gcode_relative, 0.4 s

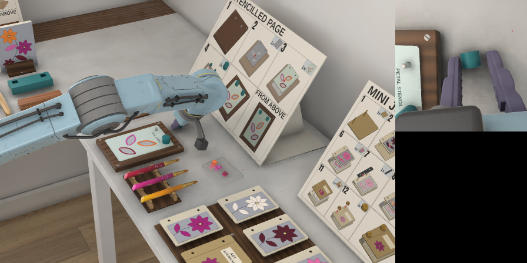R 718 96 16, -10 57 -82, 99 17 0, 27. Camera 87 -1064 935, 42 70 -58, 86 -50 2

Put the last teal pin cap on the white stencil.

G91 G1 X0.0 Y0.0 Z0.0 A0.0 B0.0 C0.0 S0.0
